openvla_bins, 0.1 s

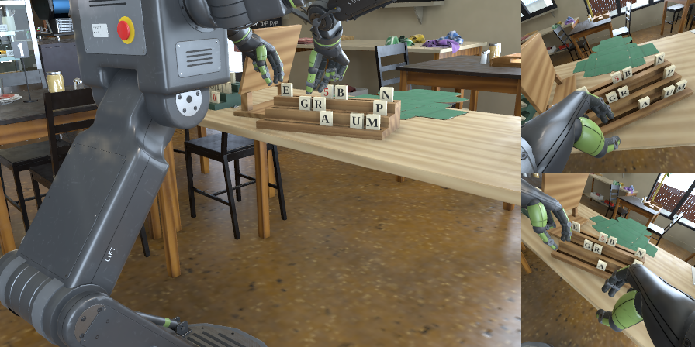R 130 -210 1199, -25 84 48, 52 -30 80, 30, tips 15 24 125, 24 69 125, 6 69 125, -10 40 66, -21 39 59. L 35 -261 1369, 32 94 12, -52 29 -80, 31, tips 15 -24 125, 23 -70 125, 7 -69 125, -10 -41 66, -21 -39 59. Base. Camera 1127, -4 -95 -32

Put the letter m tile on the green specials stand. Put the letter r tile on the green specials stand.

139 126 135 128 128 128 81 128 128 128 128 128 128 128 128 128 128 128 128 128 128 128 136 126 132 128 128 128 82 128 128 128 128 128 128 128 128 128 128 128 128 128 128 128 128 128 128
